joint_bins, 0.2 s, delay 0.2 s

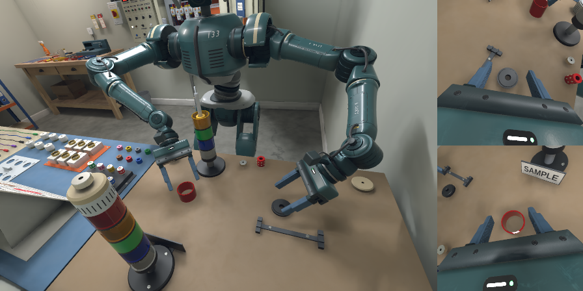R joints 90 14 -117 93 -143 31 73, 533 84 65, 52 53 -67, 70 -71 -2, 74. L joints 62 70 -81 73 -42 61 -89, 500 375 57, 26 -70 -67, -94 -35 0, 74. Torso joints 374. Base. Camera 857 391 500, -71 -37 -60, -37 92 -13

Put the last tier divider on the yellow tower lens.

128 128 128 128 128 128 128 171 122 123 128 122 130 125 122 172 128 128 128 128
